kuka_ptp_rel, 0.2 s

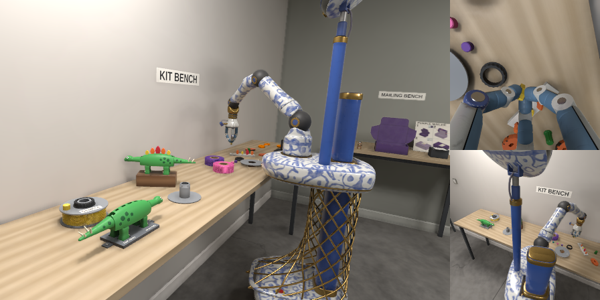R joints 28 46 -21 81 18 56 18, 471 -362 119, 0 -1 -100, 32 -95 1, 0, tips 0 -13 145, 5 3 146, -5 3 146. Torso joints 589. Base. Camera 136 1471 434, 20 -96 -20, -98 -21 6

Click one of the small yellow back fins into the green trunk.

PTP_REL {A1 -5.87, A2 -5.92, A3 0.52, A4 10.25, A5 -1.72, A6 -4.66, A7 0.47}
GRIP(43.5)
